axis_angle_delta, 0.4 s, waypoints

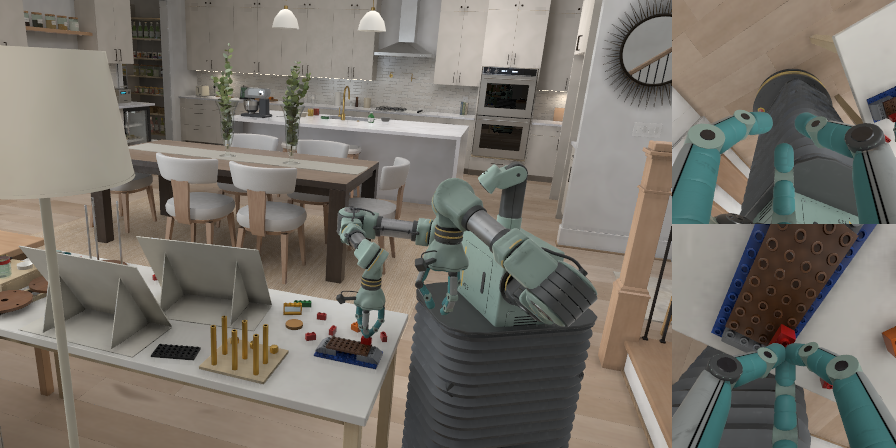R 375 -103 72, 0 0 -100, -49 -87 0, 0, tips 0 -6 147, 6 5 147, -6 5 146. L 330 270 342, 0 0 -100, 87 -48 0, 24, tips 0 19 147, 18 -10 147, -18 -10 147. Base. Camera 799 1227 833, -22 -93 -29, -98 21 5

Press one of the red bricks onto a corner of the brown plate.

right position: -0.3 0.1 0.1; thumb: 0.0 0.9 -0.5; index: -1.1 -0.8 -0.7; middle: 1.0 -0.7 -0.6
left position: 0.0 0.0 0.0; gripper: 2.4; thumb: 0.0 0.0 0.0; index: 0.0 0.0 0.0; middle: 0.0 0.0 0.0
base: 0.0 0.0 0.0
